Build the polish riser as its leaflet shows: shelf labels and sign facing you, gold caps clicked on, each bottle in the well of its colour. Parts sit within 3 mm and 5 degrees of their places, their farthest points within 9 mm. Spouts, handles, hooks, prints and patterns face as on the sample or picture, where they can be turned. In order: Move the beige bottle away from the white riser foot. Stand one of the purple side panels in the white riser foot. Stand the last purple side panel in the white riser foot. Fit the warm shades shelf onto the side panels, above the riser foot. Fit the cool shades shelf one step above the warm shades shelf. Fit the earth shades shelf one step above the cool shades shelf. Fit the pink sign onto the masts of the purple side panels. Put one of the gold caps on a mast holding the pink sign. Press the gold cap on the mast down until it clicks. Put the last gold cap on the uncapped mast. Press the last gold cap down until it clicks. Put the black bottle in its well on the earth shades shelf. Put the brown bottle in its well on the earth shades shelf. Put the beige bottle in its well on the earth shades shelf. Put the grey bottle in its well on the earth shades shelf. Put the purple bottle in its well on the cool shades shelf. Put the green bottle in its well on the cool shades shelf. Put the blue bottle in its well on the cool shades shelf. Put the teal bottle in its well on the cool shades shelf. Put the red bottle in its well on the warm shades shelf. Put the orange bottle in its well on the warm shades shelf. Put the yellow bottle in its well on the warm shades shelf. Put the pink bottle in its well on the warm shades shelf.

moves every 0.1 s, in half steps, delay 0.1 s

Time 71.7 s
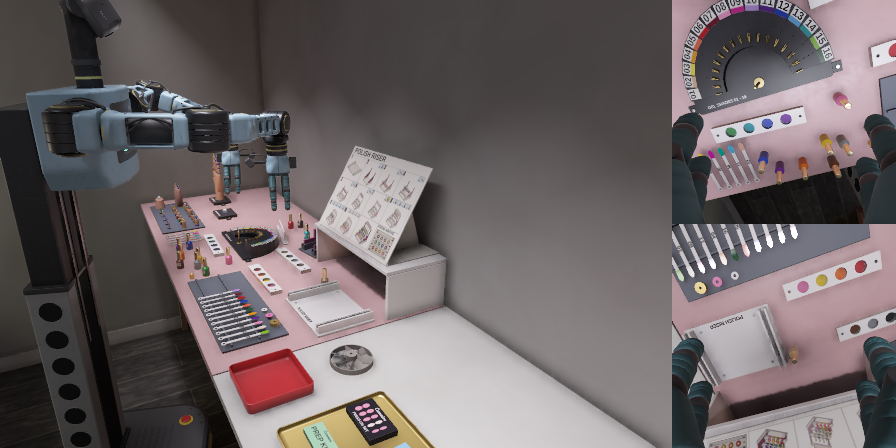C519 R462599577500600500482500598112t519434631i519566631m481566631r481434631e434539505 L408612667500600500518500402112t519566631i519434631m481434631r481566631e336532677

R498498498 L498498498
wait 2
Re500506502 Le500510500
Re500512502 L498496498e498516500
Re500516500 Le494520499
Re500518502 Le494524499
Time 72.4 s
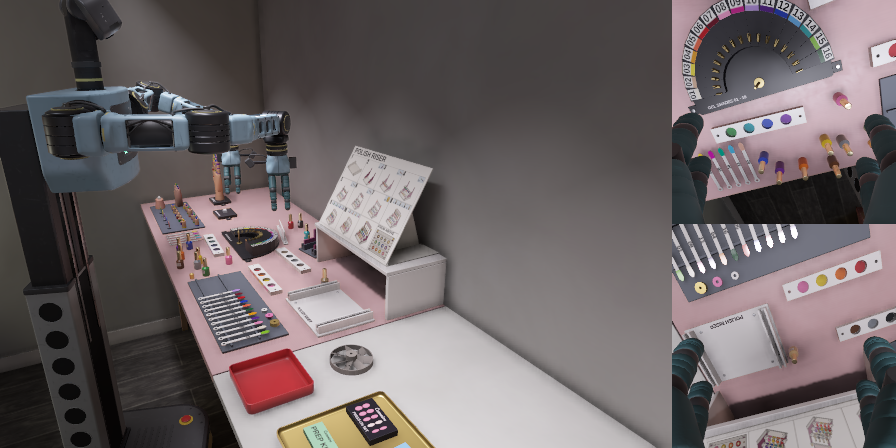C519 R462599577500600500482500598112t519434631i519566631m481566631r481434631e434539505 L408612667500600500517500402112t519566631i519434631m481434631r481566631e336533677

Re500520502 Le494528497
R498496496e500524502 Le494534497
Re500526502 Le492538497
R498496498e498528504 Le492542497
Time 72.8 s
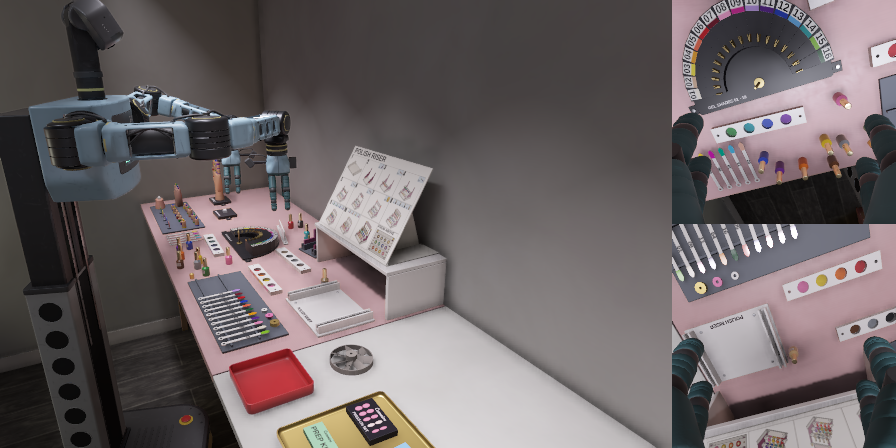C519 R462599577500600500482500598112t519434631i519566631m481566631r481434631e434543505 L408612667500600500518500402112t519566631i519434631m481434631r481566631e334536676

Re497530506 Le492546497
Re497532506 Le494550497
Re497532506 Le496554498
Re497532506 Le496554498
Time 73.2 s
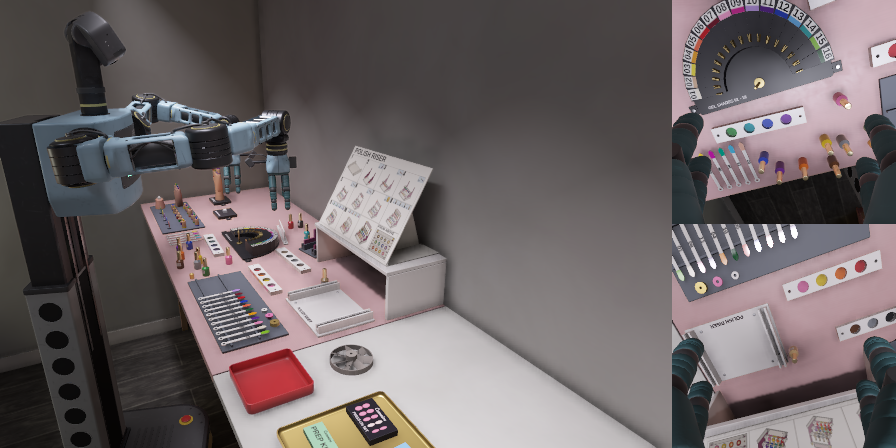C519 R462599577500600500482500598112t519434631i519566631m481566631r481434631e433547505 L408612667500600500518500402112t519566631i519434631m481434631r481566631e333543676

Re495532507 Le496554500
Re495532507 Le498554500
Re495530507 Le500554500
Re495528509 Le502552500
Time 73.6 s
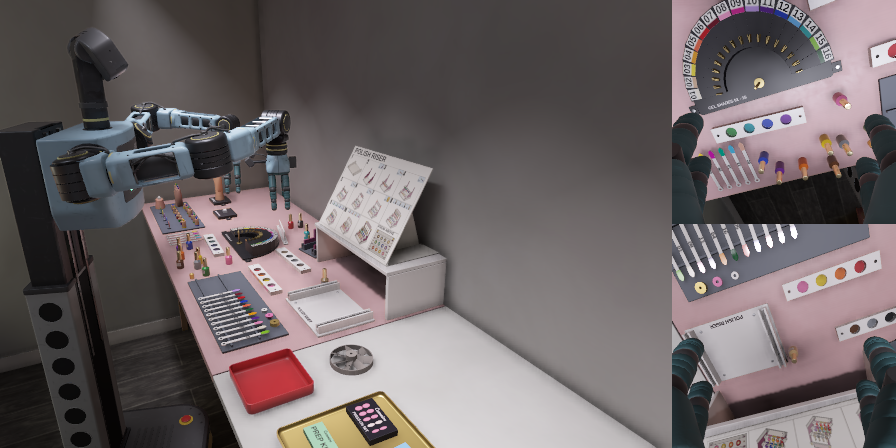C519 R462599577500600500482500598112t519434631i519566631m481566631r481434631e433552506 L408612667500600500518500402112t519566631i519434631m481434631r481566631e332551675

Re495526509 L498500498e502552500
R496500498e495524509 Le504548500
Re495520507 Le504542500
Re495518507 Le506536501
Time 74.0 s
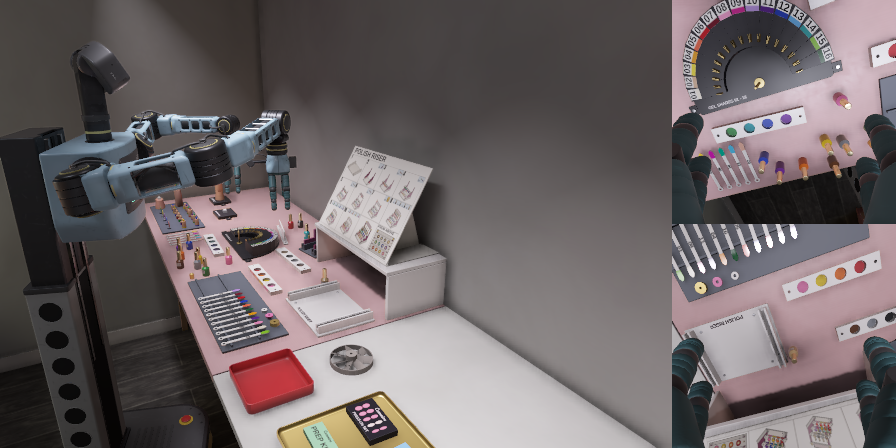C519 R462599577500600500482500598112t519434631i519566631m481566631r481434631e432556507 L408612667500600500518500402112t519566631i519434631m481434631r481566631e332559675

R498500498
Re497510506 Le504522500
hold
hold
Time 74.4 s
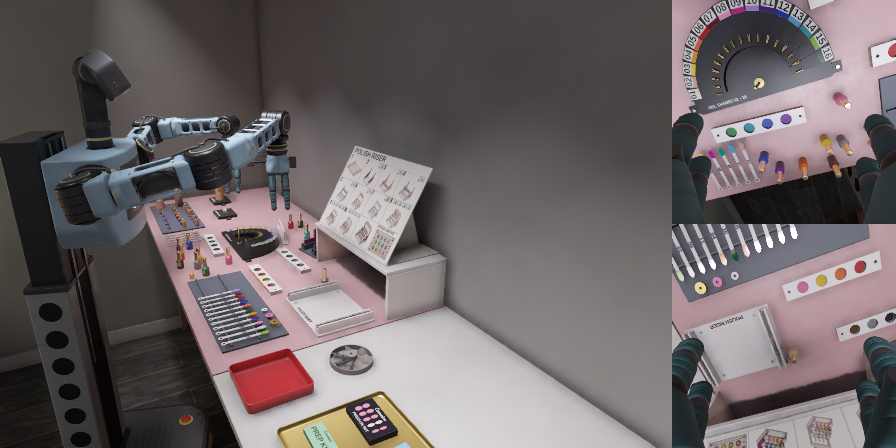C519 R462599577500600500482500598112t519434631i519566631m481566631r481434631e432559508 L408612667500600500518500402112t519566631i519434631m481434631r481566631e332563675

hold
hold
B501502501
B502507506
B505516512
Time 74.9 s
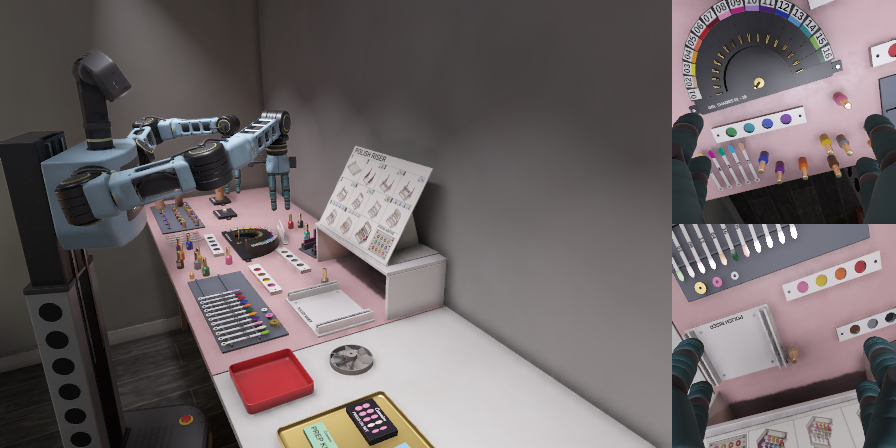C519 R462599577500600500482500598112t519434631i519566631m481566631r481434631e432559508 L408612667500600500518500402112t519566631i519434631m481434631r481566631e332564676

B508525519
L497504506 B511534526
B513542532
B515548536
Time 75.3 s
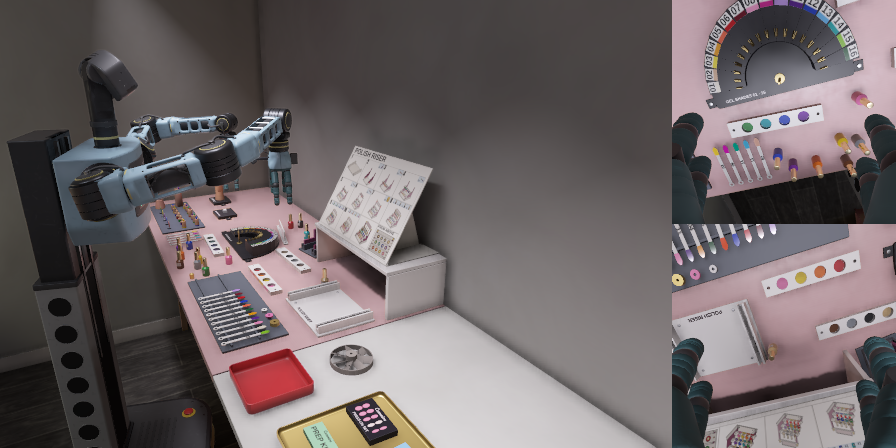C519 R461599593500600500477500597112t519434631i519566631m481566631r481434631e435559523 L403612680500600500523500403112t519566631i519434631m481434631r481566631e327564685

B516553540
B516557544
B517559546
B517560546
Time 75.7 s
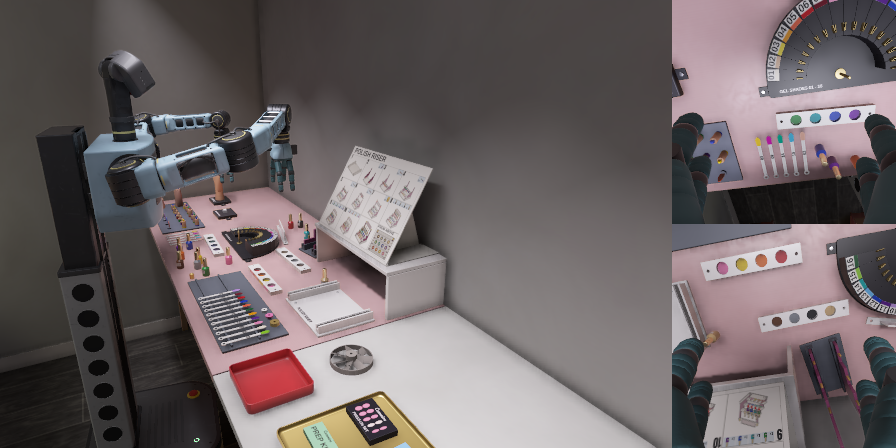C519 R457599631500600500466500594112t519434631i519566631m481566631r481434631e439559558 L389612710500600500534500406112t519566631i519434631m481434631r481566631e312564706

B517560546
R499500494 B517559545
B517555542
B515551538
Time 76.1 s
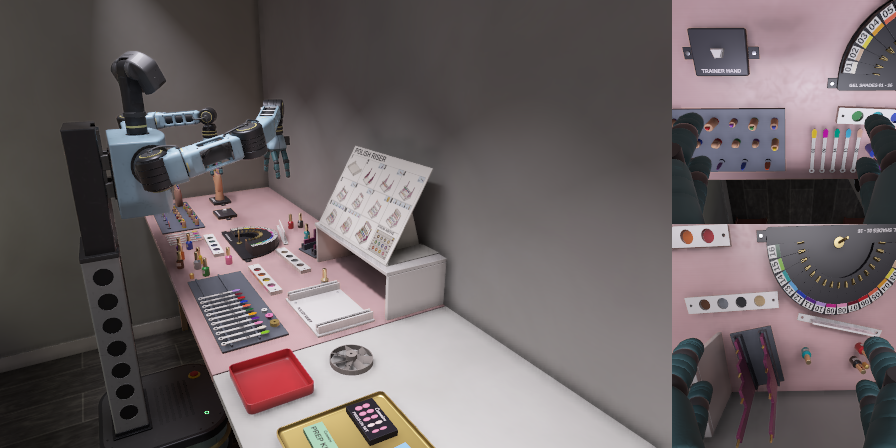C519 R447599673500600500453500588112t519434631i519566631m481566631r481434631e439559598 L368613742500600500547500412112t519566631i519434631m481434631r481566631e293564727

B513545534
B512538529
B510529523
B507521517
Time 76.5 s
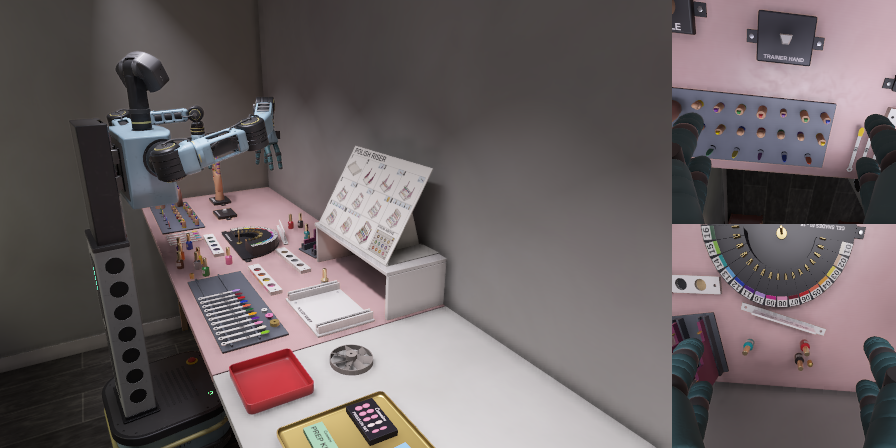C519 R435599704500600499445500583112t519434631i519566631m481566631r481434631e436559628 L349613765500600500555500417112t519566631i519434631m481434631r481566631e277564742

B504512510
hold
hold
hold
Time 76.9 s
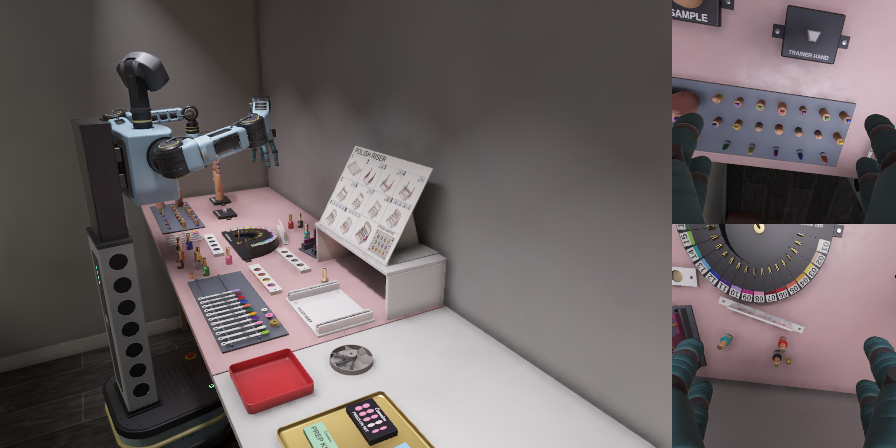C519 R431599713500600499442500581112t519434631i519566631m481566631r481434631e434559637 L343613771500600500558500419112t519566631i519434631m481434631r481566631e271564746

hold
hold
hold
hold
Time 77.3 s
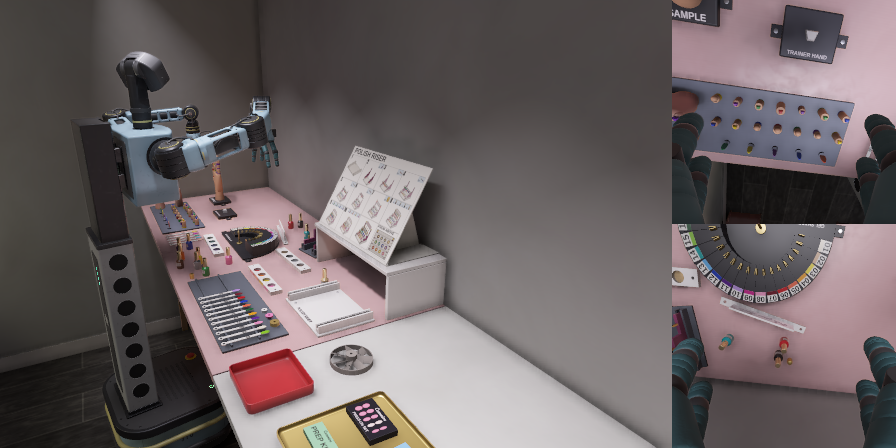C519 R431599713500600500442500581112t519434631i519566631m481566631r481434631e434559637 L344612771500600500558500419112t519566631i519434631m481434631r481566631e272564746

hold
R507504477t500503500i500497500m500497500r500503500
R515512458502498498500t500512500i500488500m500488500r500512500
R534530421502496496500
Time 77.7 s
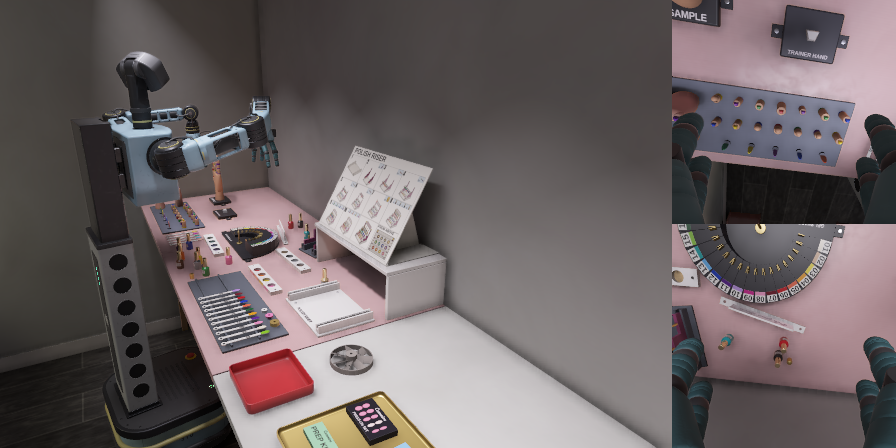C519 R431599712500600500442500581112t519435631i519565631m481565631r481435631e434559637 L344612771500600500558500419112t519566631i519434631m481434631r481566631e271564746

R548544387505492495500t500511500i500489500m500489500r500511500
R559558358505492495500t500511499i500490499m500490499r500510499
R565564345505490495500t500511500i500489500m500489500r500511500
R566568339503490494500t500511500i500489500m500489500r500511500
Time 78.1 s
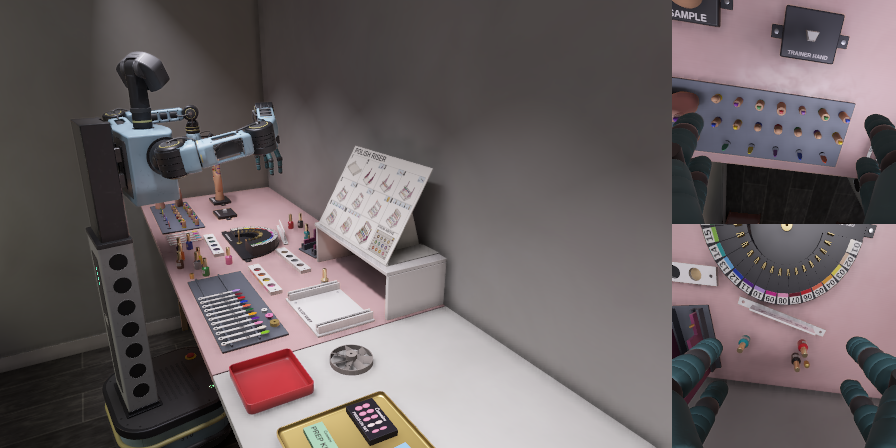C519 R438605698503600503439500579086t519450631i519552631m481552631r481448631e444563620 L344613771500600500558500419112t519566631i519434631m481434631r481566631e271564746

R568568339503490494500t500512500i500488500m500488500r500512500
R568568339503492494500t500512500i500489500m500489500r500511500
R570568337505492495500t500512500i500489500m500489500r500511500
R570566337505490495500t500512500i500488500m500488500r500512500
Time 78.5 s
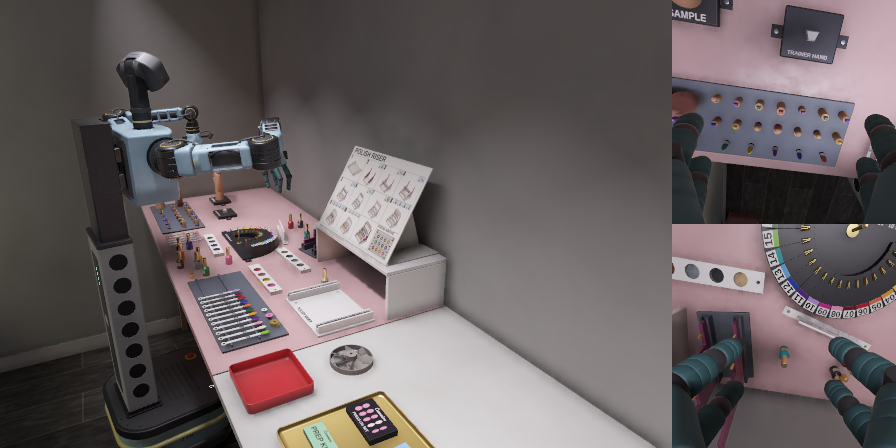C519 R449616673506600506435500576058t519464631i519538631m481538631r481462631e450569593 L344612771500600500558500419112t519566631i519434631m481434631r481566631e271564746

R570564335503490494500t500511500i500488500m500488500r500512500
R570562337503490494500t500505500i500489500m500489500r500511500
R572560337503492492500t500504500i500494500m500494500r500506500
R574560340505492493500t500504499i500495499m500495499r500505499
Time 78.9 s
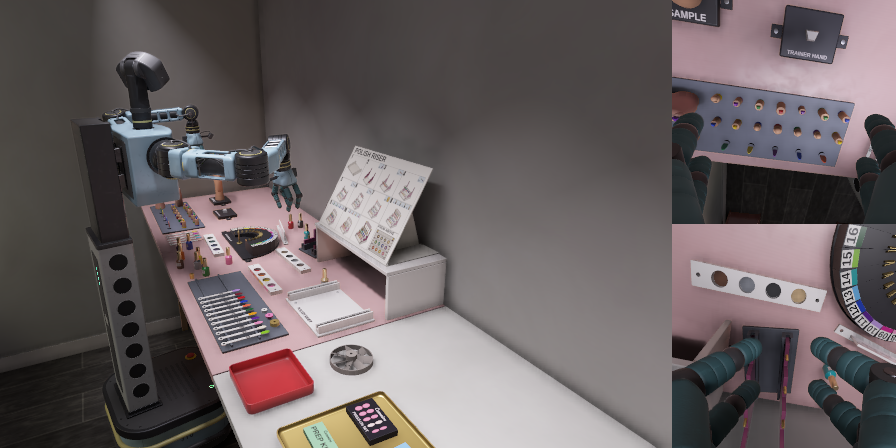C519 R461627647509599510431499572032t519477631i519525632m481525632r481475632e443574566 L344612771500600500558500419112t519566631i519434631m481434631r481566631e271564746

R574558340505492493500t500513496i500483494m500483494r500517494
R573558342505492493500t500501500i500498500m500498500r500502500
R573556342505492493500t500497501
R571556345505490493500
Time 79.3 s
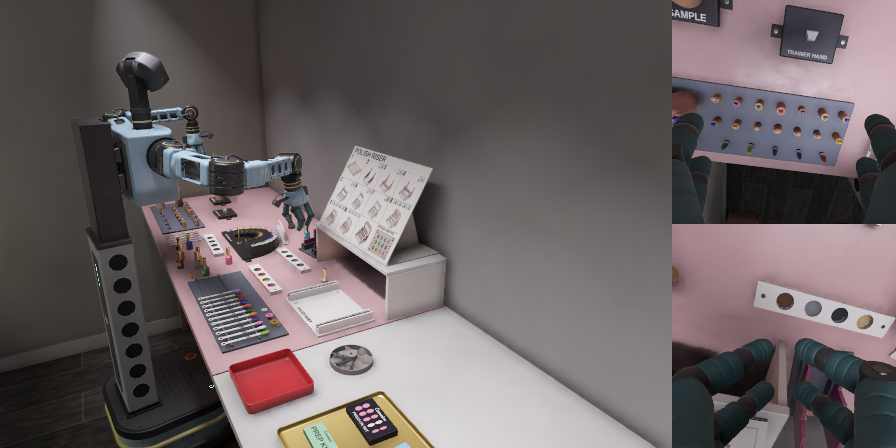C519 R473637621512598514428499569013t519485629i519514629m481514629r481486629e430575547 L344612771500600500558500419112t519566631i519434631m481434631r481566631e272564746

R568558351505490493500
R561560362505490493500
R553558375505492493500e474504481 Le500502502
R538552404505494495500
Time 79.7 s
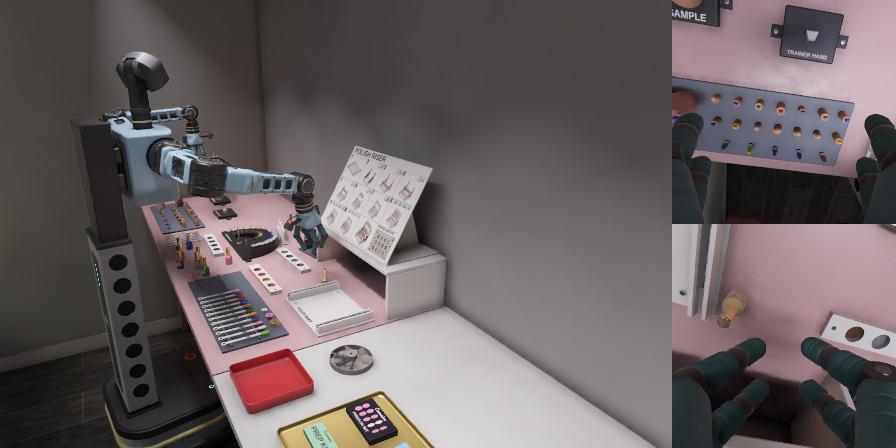C519 R484646597514597518424499565024t519480631i519520631m481520631r481480631e420574539 L344612771500600500558500419112t519566631i519434631m481434631r481566631e272564746

R524542434503494494500
R510528465
R504514484500498498500
hold
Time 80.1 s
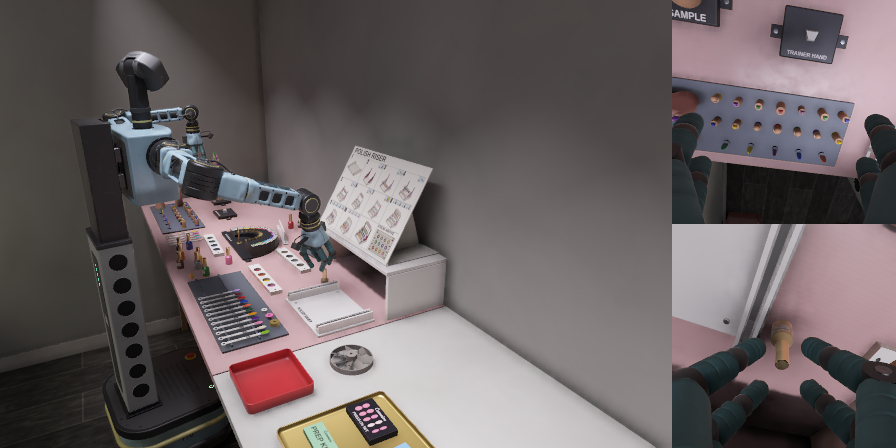C519 R490654584516597521421500562025t519480631i519520631m481520631r481480631e418574538 L344612771500600500558500419112t519566631i519434631m481434631r481566631e272564746

hold
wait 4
R496498500
hold
R496498500
